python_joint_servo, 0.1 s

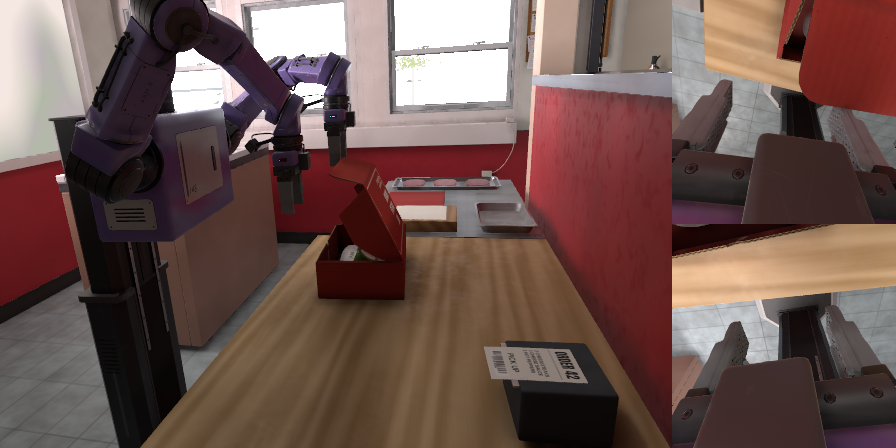R joints 147 9 59 118 -21 -67 94, 326 17 1012, -1 1 -100, 1 -100 -1, 77. L joints 145 51 55 119 -24 -103 89, 407 194 1085, -1 0 -100, 1 -100 0, 94. Torso joints 733. Base. Camera 603 -975 1264, -17 94 -29, 99 16 -6
right.servo_j([2.557, 0.158, 1.030, 2.060, -0.369, -1.170, 1.649])
right.gripper.move(0.077)
left.servo_j([2.533, 0.892, 0.955, 2.068, -0.423, -1.805, 1.545])
left.gripper.move(0.094)
torso.move(0.733)
base.move(0.000, 0.000, 0.000)

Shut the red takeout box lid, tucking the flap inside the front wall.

right.servo_j([2.539, 0.153, 1.016, 2.039, -0.378, -1.170, 1.634])
left.servo_j([2.501, 0.785, 0.973, 1.865, -0.358, -1.859, 1.474])
